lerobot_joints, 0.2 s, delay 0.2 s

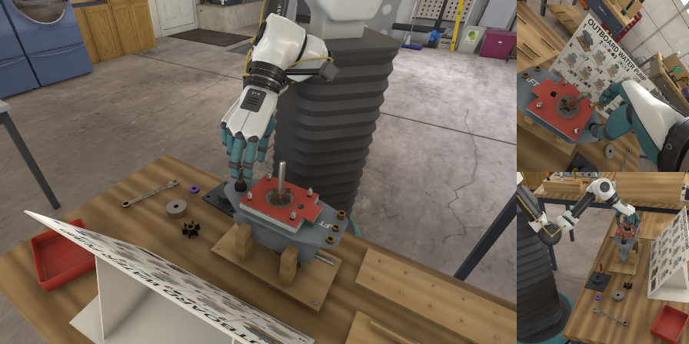R joints 14 16 109 -9 -94 34, 469 -378 248, -1 -5 -100, 78 -62 2, 54, tips 15 12 125, 24 81 125, 6 82 125, -10 40 66, -21 39 60. Torso joints 450. Base. Camera 890 -466 562, -77 18 -61, 22 98 1
{"j1.pos": 14.4, "j2.pos": 16.3, "j3.pos": 108.6, "j4.pos": -9.0, "j5.pos": -93.6, "j6.pos": 34.4, "grip.pos": 56, "thumb_x.pos": 14.9, "thumb_y.pos": 12.2, "thumb_z.pos": 124.8, "index_x.pos": 23.6, "index_y.pos": 81.3, "index_z.pos": 125.4, "middle_x.pos": 6.3, "middle_y.pos": 81.5, "middle_z.pos": 125.1, "ring_x.pos": -9.8, "ring_y.pos": 40.5, "ring_z.pos": 65.9, "little_x.pos": -21.0, "little_y.pos": 38.8, "little_z.pos": 59.5, "t1.pos": 449.6, "forward.pos": 0.0, "left.pos": 0.0, "turn_left.pos": 0.0}

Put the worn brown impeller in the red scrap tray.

{"j1.pos": 24.6, "j2.pos": 9.2, "j3.pos": 106.4, "j4.pos": -10.3, "j5.pos": -98.9, "j6.pos": 27.3, "grip.pos": 57, "thumb_x.pos": 14.9, "thumb_y.pos": 12.3, "thumb_z.pos": 124.8, "index_x.pos": 23.6, "index_y.pos": 81.5, "index_z.pos": 125.4, "middle_x.pos": 6.3, "middle_y.pos": 81.5, "middle_z.pos": 124.9, "ring_x.pos": -9.9, "ring_y.pos": 40.9, "ring_z.pos": 65.1, "little_x.pos": -21.6, "little_y.pos": 38.6, "little_z.pos": 59.6, "t1.pos": 449.6, "forward.pos": 0.0, "left.pos": 0.0, "turn_left.pos": 0.0}
